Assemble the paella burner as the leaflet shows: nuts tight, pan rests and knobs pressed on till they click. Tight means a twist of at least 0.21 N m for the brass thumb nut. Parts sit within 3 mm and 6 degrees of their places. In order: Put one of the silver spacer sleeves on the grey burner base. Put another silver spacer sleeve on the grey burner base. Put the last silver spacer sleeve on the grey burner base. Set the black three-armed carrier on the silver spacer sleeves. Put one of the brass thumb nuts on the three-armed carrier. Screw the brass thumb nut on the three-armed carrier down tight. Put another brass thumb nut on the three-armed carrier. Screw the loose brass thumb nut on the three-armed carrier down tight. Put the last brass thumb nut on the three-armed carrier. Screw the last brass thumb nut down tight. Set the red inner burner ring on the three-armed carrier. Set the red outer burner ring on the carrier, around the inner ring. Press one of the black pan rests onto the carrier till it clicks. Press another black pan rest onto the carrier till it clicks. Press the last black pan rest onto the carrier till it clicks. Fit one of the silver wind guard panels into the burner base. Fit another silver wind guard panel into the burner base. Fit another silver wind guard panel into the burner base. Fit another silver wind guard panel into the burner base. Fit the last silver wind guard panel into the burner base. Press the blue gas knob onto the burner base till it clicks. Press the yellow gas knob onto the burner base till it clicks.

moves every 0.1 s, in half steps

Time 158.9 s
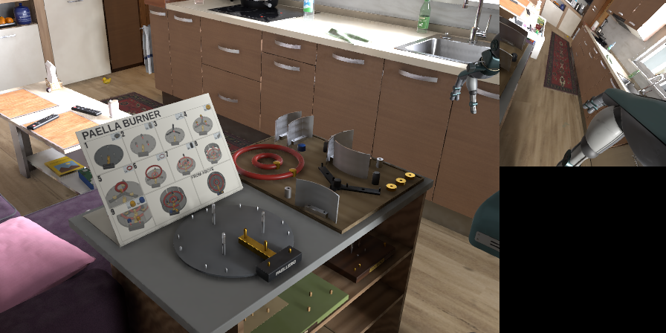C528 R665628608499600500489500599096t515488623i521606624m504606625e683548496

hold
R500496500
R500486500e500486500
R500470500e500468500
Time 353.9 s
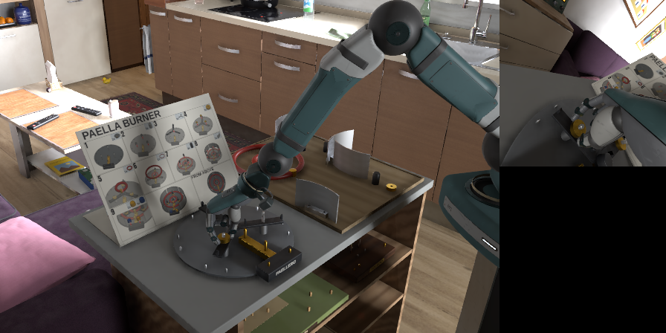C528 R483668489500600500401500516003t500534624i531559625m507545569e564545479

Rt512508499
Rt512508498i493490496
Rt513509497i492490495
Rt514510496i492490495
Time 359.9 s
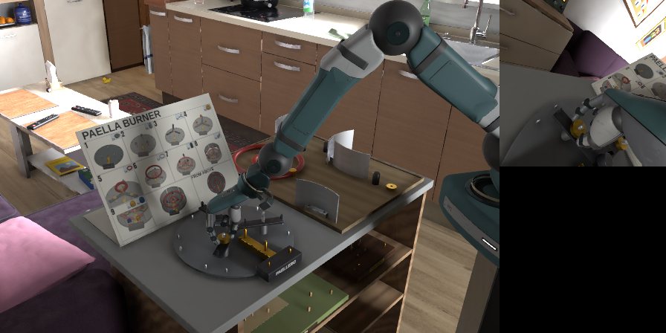C528 R483668489500600500401500516005t501533624i529560625m507545569e564545479

Rt513509498i493490496
Rt514510497i492490495
Rt514511496i492489495
Rt514513496i493488496
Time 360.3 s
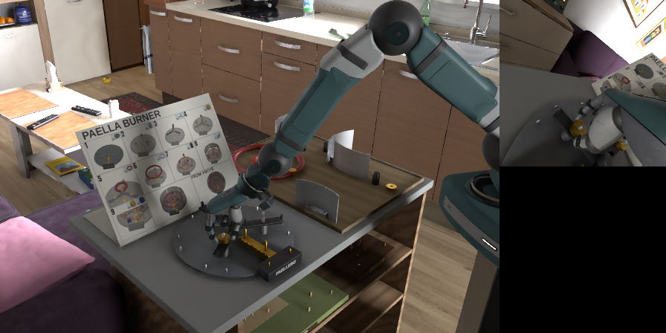C528 R483668489500600500401500516011t507528624i522565626m507545569e564545479

Ri495487496
Rt510515495
Rt504499499i498501499
Rt502496500i498504500
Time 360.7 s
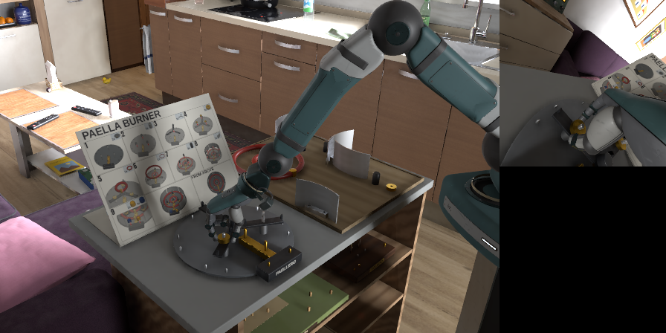C528 R483668489500600500401500516014t516527624i516567625m507545569e564545479

Rt501496500i499504500
Rt495497500i503503500
Rt487501500i511499500
Rt483505500i516494500
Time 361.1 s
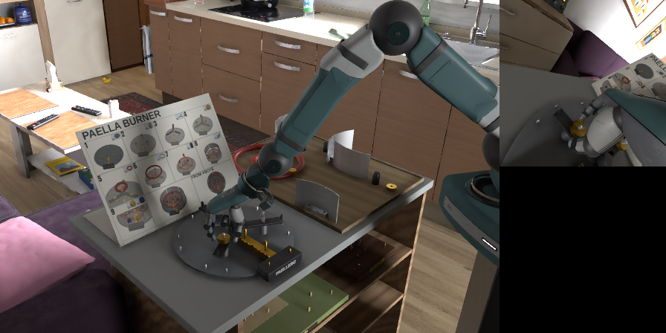C528 R483668489500600500401500516020t511523624i519570625m507545569e564545479

Rt485508500i515492500
Rt494510499i506491499
Rt504512499i497489498
Rt510514498i492486496
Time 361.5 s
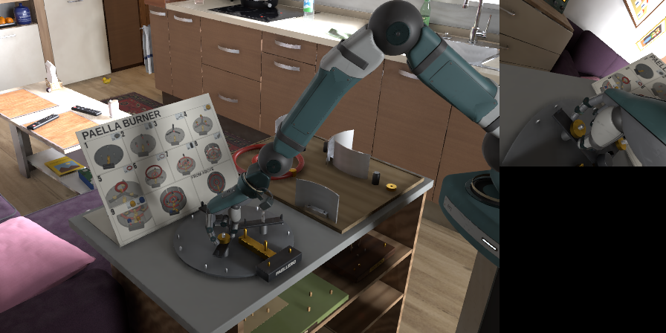C528 R483668489500600500401500516004t499533624i531560625m507545569e564545479

Rt512508500i493489497
Ri494490497
Rt512508499i493490496
Rt513508498i493490496
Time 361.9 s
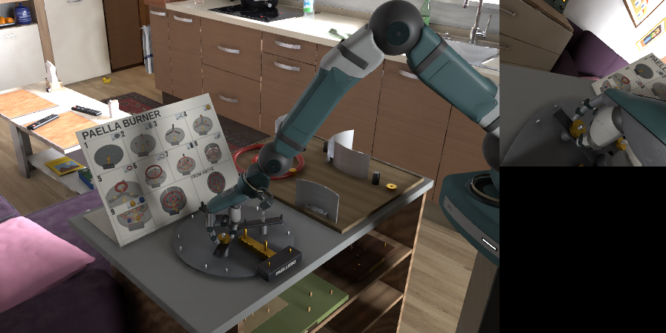C528 R483668489500600500401500516005t502533624i529561626m507545569e564545479

Rt513509497i492490495
Rt514511496i493489495
Rt513512496i493488495
Rt512513496i494487496
